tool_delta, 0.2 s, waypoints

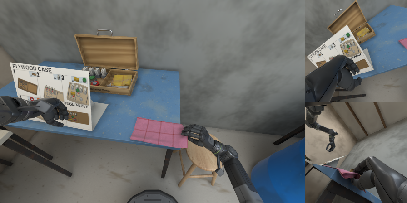R 157 547 295, -87 26 41, -23 -97 11, 6, tips 15 34 125, 21 56 126, 4 54 126, -13 57 122, -28 57 109. L -342 382 264, 0 100 0, 8 0 -100, 16, tips 15 -31 124, 21 -62 125, 4 -63 125, -13 -63 121, -28 -65 109. Base. Head 0 42. Camera 560, 0 72 69, 100 0 0

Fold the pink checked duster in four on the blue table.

R500500500500500500494t500506500i500494500m500494500r500494500l500495500 L500500500t500501501i500500500m500500500r500500500l500500500 B500500500
